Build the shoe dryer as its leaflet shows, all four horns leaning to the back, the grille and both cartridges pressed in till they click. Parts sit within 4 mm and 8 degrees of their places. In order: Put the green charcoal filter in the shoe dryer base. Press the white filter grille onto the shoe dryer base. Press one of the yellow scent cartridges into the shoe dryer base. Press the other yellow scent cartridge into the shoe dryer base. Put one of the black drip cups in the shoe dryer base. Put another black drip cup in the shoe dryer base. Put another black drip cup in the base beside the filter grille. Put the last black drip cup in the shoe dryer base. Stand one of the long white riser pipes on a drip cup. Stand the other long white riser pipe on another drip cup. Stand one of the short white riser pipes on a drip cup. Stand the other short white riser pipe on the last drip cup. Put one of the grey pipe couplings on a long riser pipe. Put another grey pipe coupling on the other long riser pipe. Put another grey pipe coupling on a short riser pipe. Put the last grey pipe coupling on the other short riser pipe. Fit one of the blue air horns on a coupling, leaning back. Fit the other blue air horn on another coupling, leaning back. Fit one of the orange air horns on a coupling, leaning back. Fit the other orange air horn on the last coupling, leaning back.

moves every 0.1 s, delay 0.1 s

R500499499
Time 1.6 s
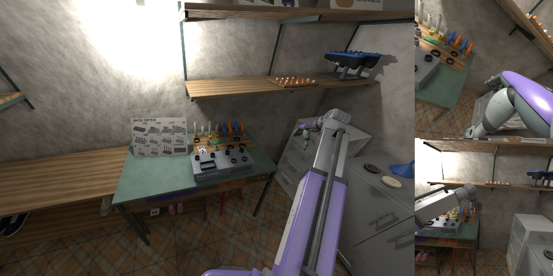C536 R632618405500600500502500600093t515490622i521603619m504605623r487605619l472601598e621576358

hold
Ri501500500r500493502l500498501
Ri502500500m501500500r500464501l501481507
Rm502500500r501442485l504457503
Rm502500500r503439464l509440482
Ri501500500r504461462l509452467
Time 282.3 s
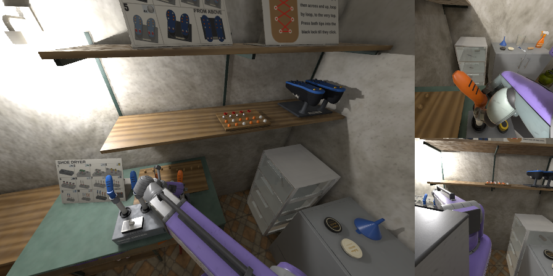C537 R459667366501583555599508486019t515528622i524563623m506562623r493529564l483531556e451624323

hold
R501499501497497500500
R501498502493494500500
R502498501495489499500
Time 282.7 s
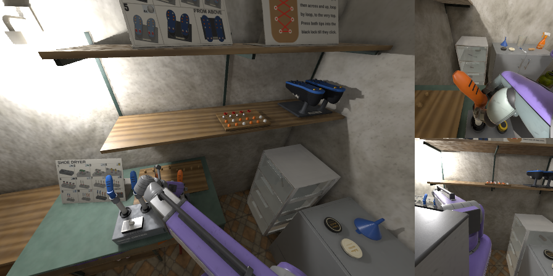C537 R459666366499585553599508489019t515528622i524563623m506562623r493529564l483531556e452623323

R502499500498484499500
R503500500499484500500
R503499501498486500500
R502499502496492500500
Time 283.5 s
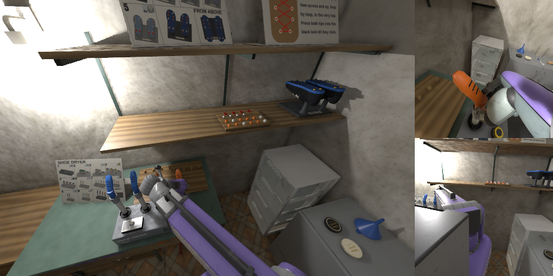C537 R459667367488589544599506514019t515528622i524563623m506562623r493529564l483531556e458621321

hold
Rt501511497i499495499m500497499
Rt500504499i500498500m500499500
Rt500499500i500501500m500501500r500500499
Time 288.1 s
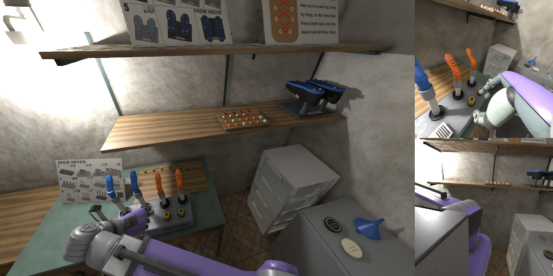C537 R427652320480590537588500548035t515522622i524573623m506572623r492531578l482533570e439611279

hold
hold
hold
hold
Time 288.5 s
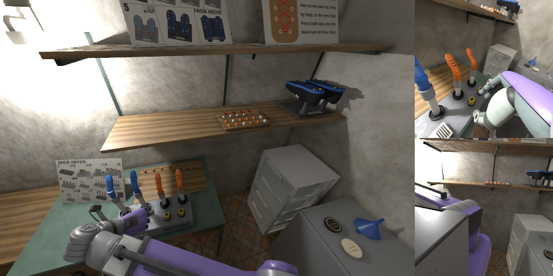C537 R427652320480590537588500548035t515522622i524573623m506572623r492531578l482533570e439611279

done
